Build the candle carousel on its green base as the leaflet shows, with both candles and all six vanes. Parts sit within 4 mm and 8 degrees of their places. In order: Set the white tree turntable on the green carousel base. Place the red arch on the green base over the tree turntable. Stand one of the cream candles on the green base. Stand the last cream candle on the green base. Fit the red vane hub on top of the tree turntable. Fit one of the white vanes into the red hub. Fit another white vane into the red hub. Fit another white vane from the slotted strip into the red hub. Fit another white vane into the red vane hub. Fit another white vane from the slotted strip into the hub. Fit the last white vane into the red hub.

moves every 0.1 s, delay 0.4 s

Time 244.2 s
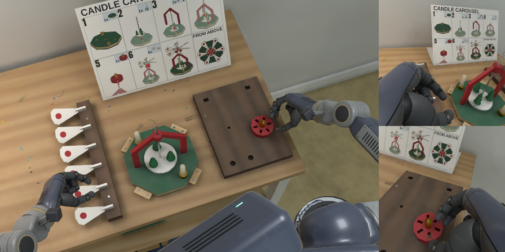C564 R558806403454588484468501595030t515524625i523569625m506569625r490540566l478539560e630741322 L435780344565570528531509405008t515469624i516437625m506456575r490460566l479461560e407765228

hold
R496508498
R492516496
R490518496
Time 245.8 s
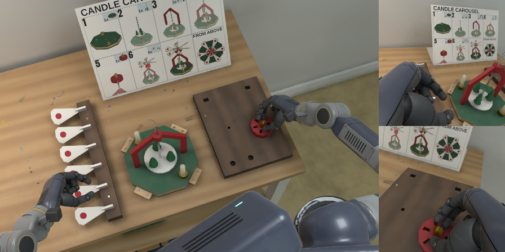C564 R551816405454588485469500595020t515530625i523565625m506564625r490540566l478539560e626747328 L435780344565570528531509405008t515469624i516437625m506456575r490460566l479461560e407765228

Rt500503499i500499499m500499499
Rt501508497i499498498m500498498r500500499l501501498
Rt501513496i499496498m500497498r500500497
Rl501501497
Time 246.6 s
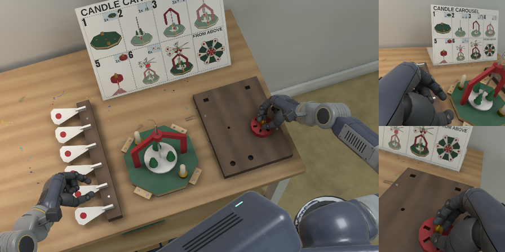C564 R551816405454588485469500595009t515535624i524560625m506559625r490540564l479539558e626746328 L435780344565570528531509405008t515469624i516437625m506456575r490460566l479461560e407765228

Rt501509497r500501497l500500498
R500498499
R500488499r500501497l500501498e502490502
R500477499e504482502
R500465499r500501498l500501498e505475501
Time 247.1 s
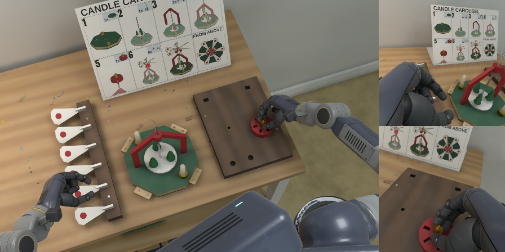C564 R551816405454588485469500595009t515535624i524559625m506559625r490540560l479540555e626746328 L435780344565570528531509405008t515469624i516437625m506456575r490460566l479461560e407765228

R498456498e504472501
R494452497e504468500
R490452495r500501499l500501499e502468501
R483453493501499500500e500466502
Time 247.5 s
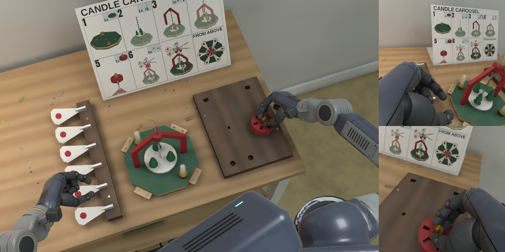C564 R551811405454588485469500595009t515535624i524559625m506559625r490541558l478541553e627742329 L435780344565570528531509405008t515469624i516437625m506456575r490460566l479461560e407765228

R477456491501498500500e496465506
R472460488501498500500
R468464487501498500500
R464467485502498499500e488473513
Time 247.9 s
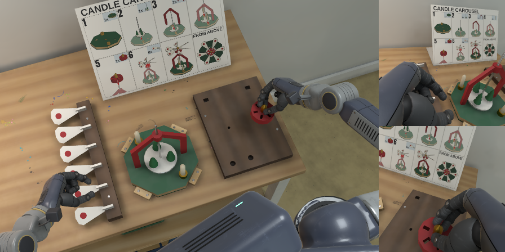C564 R548789404455588485469500595009t515535624i524559625m506559625r490542556l478542551e629729328 L436780344565570528531509405008t515469624i516437625m506456575r490460566l479461560e407765228

R461470484502498499500e489485515
R461472484501498500500e490500518
R461474484501498500500e488510523
R459476485502498500500e485515528
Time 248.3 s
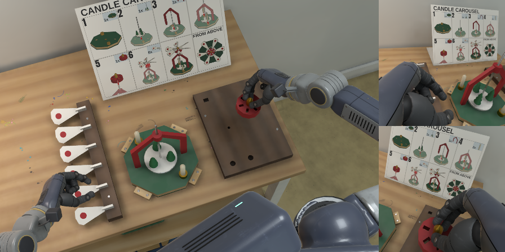C564 R535772400456588485466499594009t515535624i524559625m506559625r490542556l478542551e626714332 L435780344565570528531509405008t515469624i516437625m506456575r490460566l479461560e407765228

R457479485e478511532
R455484484501499500500e471508535
R454489484e465511537
R453495485e461510536
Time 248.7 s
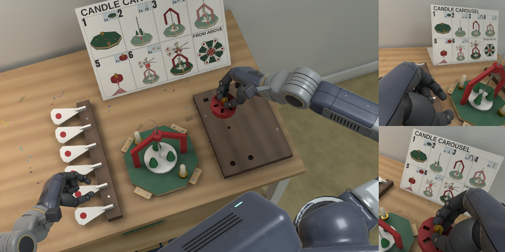C564 R518760393457589486463497593009t515535624i524559625m506559625r490542556l478542551e621711339 L435780344565570528531509405008t515469624i516437625m506456575r490460566l479461560e407765228

R453499487
R455501487
R461504488
R474510492e473500513
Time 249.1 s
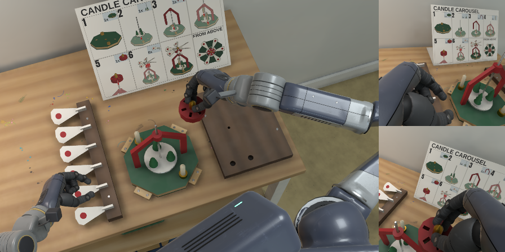C564 R500754388458590487462496592009t515535624i524559625m506559625r490542556l478542551e610716354 L435780344565570528531509405008t515469624i516437625m506456575r490460566l479461560e407765228

R488514496
R497510498
R501503498
hold
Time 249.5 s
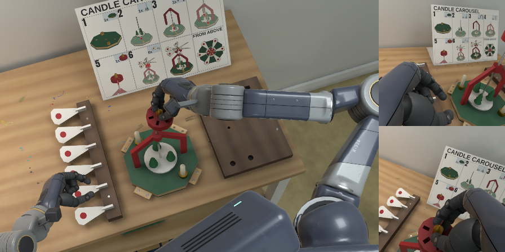C564 R479756382458590486462496592009t515535624i524560625m506559625r490542556l478542551e592716367 L435780344565570528531509405008t515469624i516437625m506456575r490460566l479461560e407765228

hold
R501501498501499499500
R501503497501499498500
R501503497
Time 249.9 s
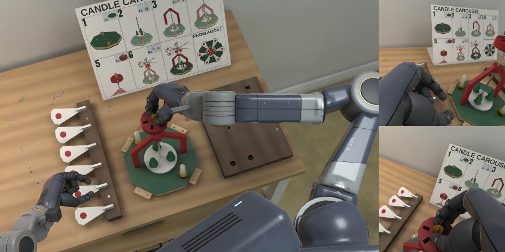C564 R477759382458590487462496592009t515535624i524560625m506559625r490542556l478542551e588717368 L435780344565570528531509405008t515469624i516437625m506456575r490460566l479461560e407765228

R502504498500500499500
R502504499
R501504500
hold
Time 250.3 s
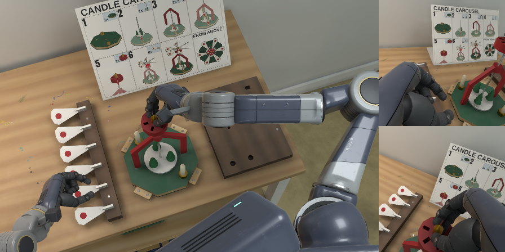C564 R477760381459590487461496592009t515535624i524560625m506559625r490542556l478542551e588717368 L435780344565570528531509405008t515469624i516437625m506456575r490460566l479461560e407765228

hold
hold
R501504498
R501509498
